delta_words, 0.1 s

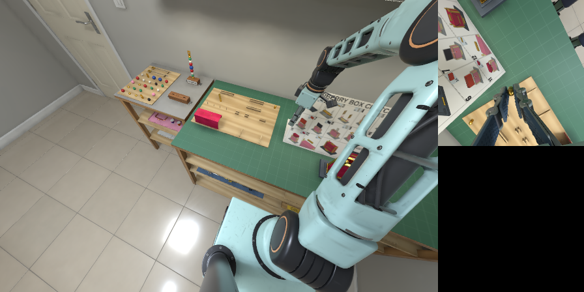R 350 526 459, 0 100 0, -66 0 -75, 13. Base. Camera 720, 0 85 52, 100 0 0

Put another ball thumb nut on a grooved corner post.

R right 53 up 3 near 38 ccw 8 close 13 B500500500
